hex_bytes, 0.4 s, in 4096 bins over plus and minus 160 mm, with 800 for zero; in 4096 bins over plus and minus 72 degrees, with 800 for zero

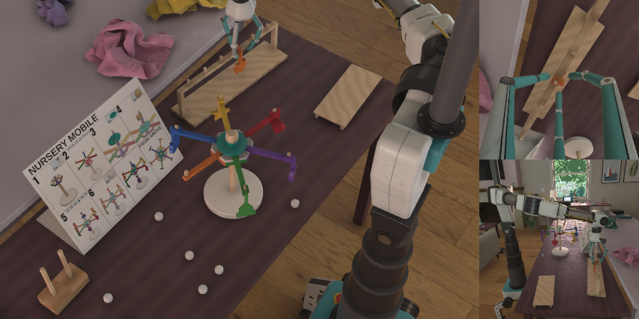R -12 1445 1536, -3 100 3, 71 4 -70, 46, tips 0 -29 199, 26 15 199, -26 14 199. Base. Camera 1574, -1 79 61, 100 1 0

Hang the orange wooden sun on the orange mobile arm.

800800800800800800D2F8008568007BC7DD7FF8437DD7FF800800800
